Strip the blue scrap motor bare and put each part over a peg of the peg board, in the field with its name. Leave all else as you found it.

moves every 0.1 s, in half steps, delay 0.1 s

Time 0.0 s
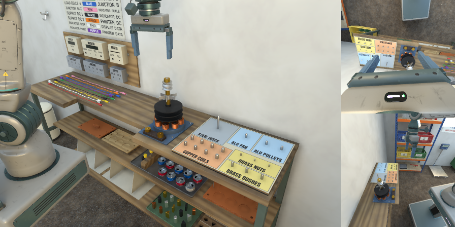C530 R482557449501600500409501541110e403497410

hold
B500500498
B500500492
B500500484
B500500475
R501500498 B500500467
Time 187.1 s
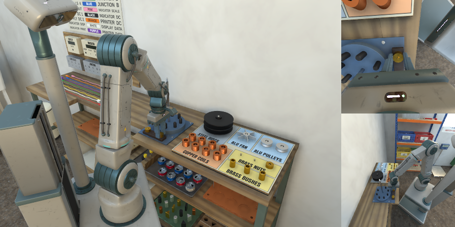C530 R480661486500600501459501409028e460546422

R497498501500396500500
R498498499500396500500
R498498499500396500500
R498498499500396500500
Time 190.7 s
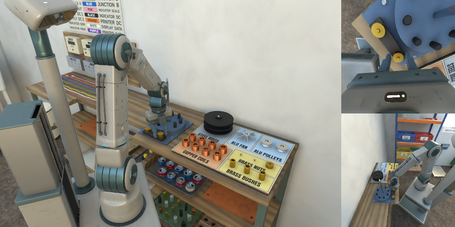C530 R480661486500600501595500533040e455545423

R500500500500574500500
R498500499500536500500
R498500499500512500500
hold
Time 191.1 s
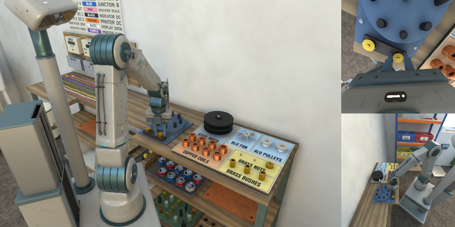C530 R480661486500600501599500487028e455545424

R498500499500500500500
hold
R499500497500492500500
R499498497500454500500
R499498497500412500500
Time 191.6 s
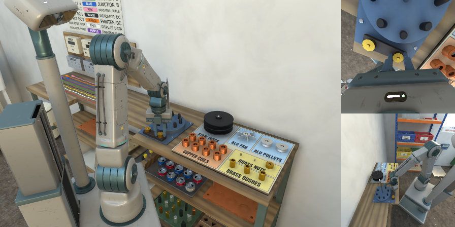C530 R480661486500600501600500492028e455545424

R499498497500390500500
R501498498500384500500
R501498498500384500500
R500498500500386500500
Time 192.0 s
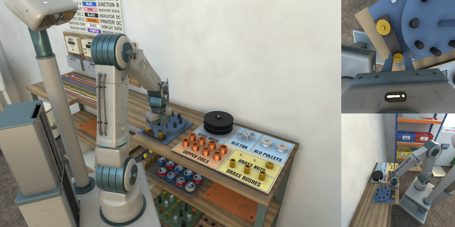C530 R480661486500600501576500565028e456545423

R500498500500386500500
R500498500500386500500
R500498500500386500500
R500498500500386500500e498500499
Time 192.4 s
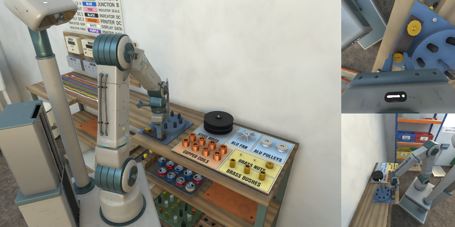C530 R480661486500600500502500600028e457545423

R500498500502388501500
R500498500500388500500
R500498500500386500500
R500498500502386501500
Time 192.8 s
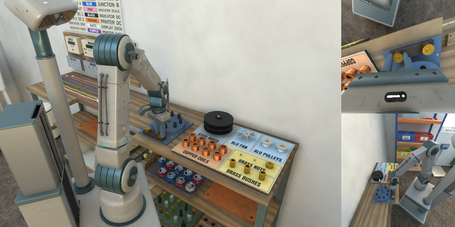C530 R480661486500600500427500569028e457545423

R500498500502388501500
R499498502500388500500
R499498502500386500500
R499498502500386500500
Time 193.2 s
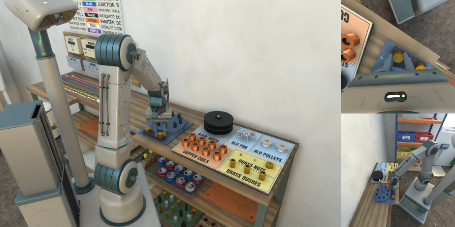C530 R480661486500600500400500492028e459545422

R499498502502388501500
R499498502502388501500
R499498502500386500500
R497498501500386500500
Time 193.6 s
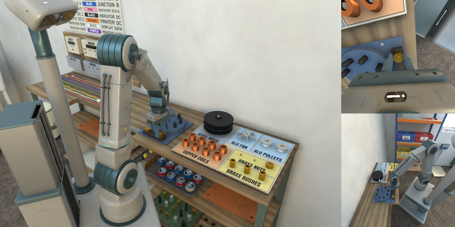C530 R480661486500600500439500421028e460545422

R497498501502388501500
R497498501502388501500
R498498499502386501500
R498498499502386501500e498500499
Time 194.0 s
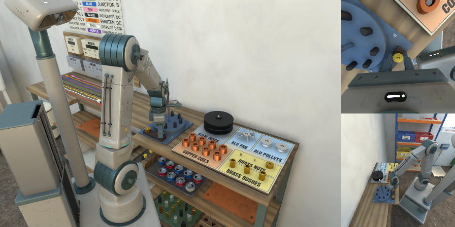C530 R480661486500600500517500402028e462545421

R498498499500388500500
R498498499500394500512
R498498499500426500500
hold
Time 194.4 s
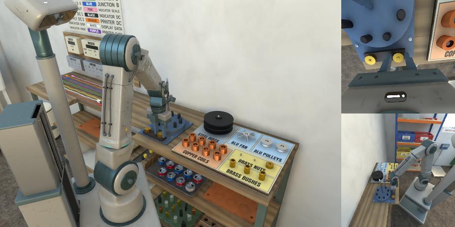C530 R480660486500600501582500443040e462545421

R500500500500534500500
R500502500502586501500
R500500500502608501500
R501500498499612502500
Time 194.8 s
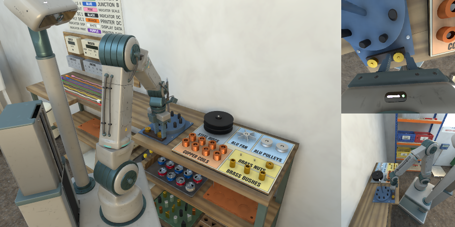C530 R480661486500600501558501419040e462545421

R500500500499614502500
R500500500500614500500
R500500500500612500500
R500500500500612500500
